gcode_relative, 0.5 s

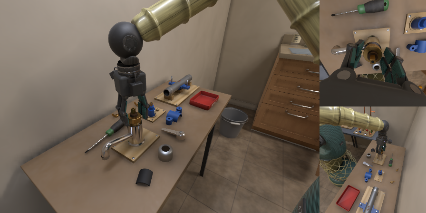R 667 -2 909, 1 -1 -100, -36 -93 0, 56. Camera 351 297 1199, 49 -70 -52, -82 -58 0

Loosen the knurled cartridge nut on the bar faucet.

G91 G1 X0.1 Y-0.4 Z-0.6 A0.7 B-0.1 C-63.3 S55.9
